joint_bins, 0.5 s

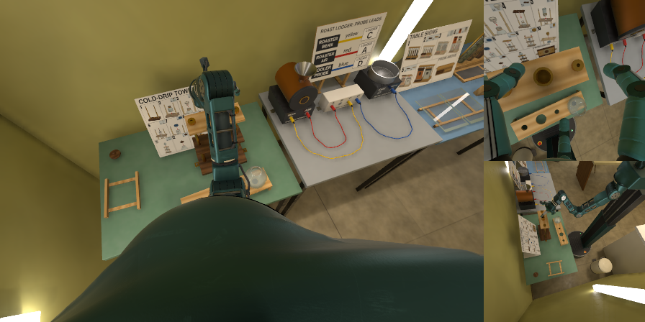R joints 8 30 112 21 -97 124, 595 -70 1121, 36 -30 -88, -66 -75 -2, 124, tips 0 -71 153, 61 35 153, -61 35 153. Torso joints 785. Base. Camera 93 -16 1661, 46 -12 -88, -25 -97 0

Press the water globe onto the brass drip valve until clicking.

170 69 170 160 169 154 221 128 128 128 128 128 128 128 128 128 128 128 128 128
